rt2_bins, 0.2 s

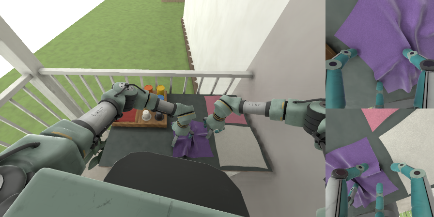R 490 -189 53, 0 -1 -100, -78 -63 1, 59, tips 0 -38 146, 32 19 146, -32 19 146. L 439 -14 16, 0 3 -100, 15 -99 -3, 116, tips 0 67 146, 57 -33 147, -57 -33 147. Base. Head 12 52. Camera 97 15 707, 61 12 -79, 20 -98 0

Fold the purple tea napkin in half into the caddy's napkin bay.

0 128 128 128 128 128 127 145 128 126 128 130 129 128 127 129 128 128 128 128 128 128 128 45 128 125 128 127 129 128 129 129 128 128 128 128 128 128
